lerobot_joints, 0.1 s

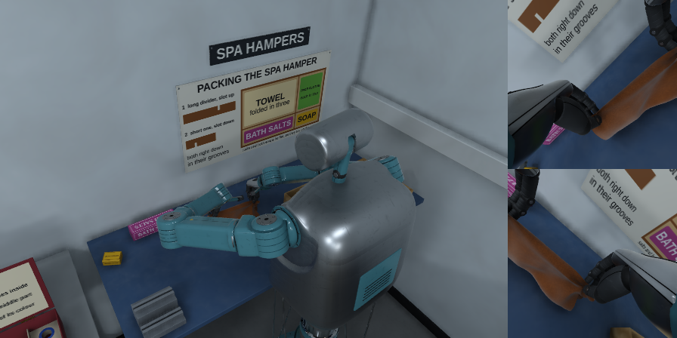R joints 57 19 -74 98 19 -88 77, 500 -48 109, 0 1 -100, 99 -11 0, 1, tips 15 41 123, 22 58 125, 4 57 124. L joints 76 38 -96 103 35 -62 75, 520 142 109, 0 0 -100, -99 10 0, 3, tips 17 -42 122, 21 -59 125, 4 -59 124. Torso joints 381. Base. Camera -478 696 1200, 64 -48 -60, -59 -81 2
{"right_j1.pos": 57.0, "right_j2.pos": 18.7, "right_j3.pos": -74.0, "right_j4.pos": 98.1, "right_j5.pos": 19.2, "right_j6.pos": -88.0, "right_j7.pos": 77.1, "right_grip.pos": 1, "right_thumb_x.pos": 15.5, "right_thumb_y.pos": 41.4, "right_thumb_z.pos": 122.5, "right_index_x.pos": 21.6, "right_index_y.pos": 58.1, "right_index_z.pos": 124.8, "right_middle_x.pos": 3.7, "right_middle_y.pos": 56.7, "right_middle_z.pos": 124.2, "left_j1.pos": 76.0, "left_j2.pos": 38.3, "left_j3.pos": -96.2, "left_j4.pos": 102.7, "left_j5.pos": 34.7, "left_j6.pos": -62.3, "left_j7.pos": 75.0, "left_grip.pos": 3, "left_thumb_x.pos": 16.6, "left_thumb_y.pos": -41.5, "left_thumb_z.pos": 122.0, "left_index_x.pos": 20.6, "left_index_y.pos": -59.3, "left_index_z.pos": 124.5, "left_middle_x.pos": 4.0, "left_middle_y.pos": -59.3, "left_middle_z.pos": 123.8, "t1.pos": 380.7, "forward.pos": 0.0, "left.pos": 0.0, "turn_left.pos": 0.0}

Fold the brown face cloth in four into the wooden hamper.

{"right_j1.pos": 53.2, "right_j2.pos": 19.6, "right_j3.pos": -77.1, "right_j4.pos": 102.6, "right_j5.pos": 15.4, "right_j6.pos": -89.6, "right_j7.pos": 81.3, "right_grip.pos": 0, "right_thumb_x.pos": 16.5, "right_thumb_y.pos": 51.4, "right_thumb_z.pos": 118.6, "right_index_x.pos": 20.8, "right_index_y.pos": 49.4, "right_index_z.pos": 121.7, "right_middle_x.pos": 4.0, "right_middle_y.pos": 53.4, "right_middle_z.pos": 122.8, "left_j1.pos": 72.0, "left_j2.pos": 40.6, "left_j3.pos": -97.5, "left_j4.pos": 108.2, "left_j5.pos": 28.9, "left_j6.pos": -63.9, "left_j7.pos": 79.7, "left_grip.pos": 0, "left_thumb_x.pos": 16.8, "left_thumb_y.pos": -49.7, "left_thumb_z.pos": 119.0, "left_index_x.pos": 20.8, "left_index_y.pos": -51.9, "left_index_z.pos": 122.2, "left_middle_x.pos": 4.1, "left_middle_y.pos": -57.1, "left_middle_z.pos": 123.0, "t1.pos": 380.3, "forward.pos": -0.1, "left.pos": -0.1, "turn_left.pos": 0.0}
